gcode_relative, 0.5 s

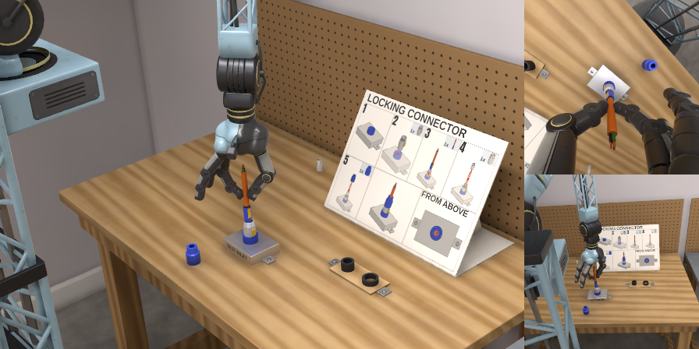R 448 -168 155, -3 4 -100, -55 83 4, 5, tips 0 -17 175, 30 95 176, 0 12 177, -30 95 177. Camera -577 -1513 1071, 55 69 -46, 75 -65 -8

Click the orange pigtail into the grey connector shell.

G91 G1 X1.0 Y0.0 Z-10.3 A0.4 B-0.3 C0.4 S0.0
